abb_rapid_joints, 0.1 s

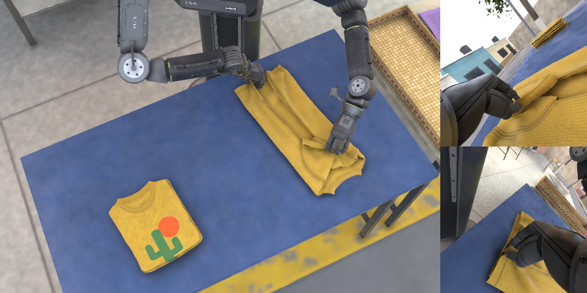R joints 51 4 -110 109 54 -57 -15, 151 119 807, 8 -11 -99, -60 79 -14, 3, tips 12 34 103, 18 49 107, 3 51 106, -12 55 104, -26 54 93. L joints -39 33 26 104 96 -33 -65, 350 413 822, 39 -12 -91, -88 27 -40, 1, tips 14 -36 103, 19 -51 106, 3 -48 106, -12 -53 104, -25 -53 94. Torso joints 779. Base. Camera 1095 270 2268, -42 -12 -90, -20 98 -4
T_ROB_R: MoveAbsJ [50.9,3.9,-109.6,109.2,53.5,-57.3,-15.3], vmax, fine, tool0;
T_ROB_R: g_MoveTo 3.3;
T_ROB_R: Set_thumb [12.4,34.1,102.7];
T_ROB_R: Set_index [17.6,48.8,106.6];
T_ROB_R: Set_middle [3.2,51.2,105.6];
T_ROB_R: Set_ring [-12.3,54.6,104.4];
T_ROB_R: Set_little [-25.6,53.8,93.2];
T_ROB_L: MoveAbsJ [-38.9,32.7,26.0,104.0,96.4,-33.0,-65.4], vmax, fine, tool0;
T_ROB_L: g_MoveTo 1.4;
T_ROB_L: Set_thumb [14.4,-35.6,102.9];
T_ROB_L: Set_index [18.5,-51.1,106.3];
T_ROB_L: Set_middle [2.8,-48.1,105.7];
T_ROB_L: Set_ring [-11.8,-53.1,103.7];
T_ROB_L: Set_little [-25.4,-52.9,93.6];
Set_torso [779.5];
Set_base [0.0,0.0,0.0];

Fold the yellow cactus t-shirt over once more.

T_ROB_R: MoveAbsJ [50.6,3.3,-109.6,109.0,53.2,-57.6,-14.9], vmax, fine, tool0;
T_ROB_R: g_MoveTo 44.0;
T_ROB_R: Set_thumb [13.4,9.1,103.7];
T_ROB_R: Set_index [17.6,68.8,104.6];
T_ROB_R: Set_middle [3.2,67.2,104.6];
T_ROB_R: Set_ring [-10.6,61.5,102.7];
T_ROB_R: Set_little [-23.9,66.2,92.0];
T_ROB_L: MoveAbsJ [-39.6,32.4,26.6,104.3,96.8,-33.4,-65.8], vmax, fine, tool0;
T_ROB_L: g_MoveTo 43.6;
T_ROB_L: Set_thumb [12.4,-8.6,103.9];
T_ROB_L: Set_index [17.5,-69.0,104.4];
T_ROB_L: Set_middle [3.7,-66.1,104.7];
T_ROB_L: Set_ring [-10.8,-64.1,102.7];
T_ROB_L: Set_little [-24.7,-64.7,92.1];
Set_base [0.0,-0.2,0.0];
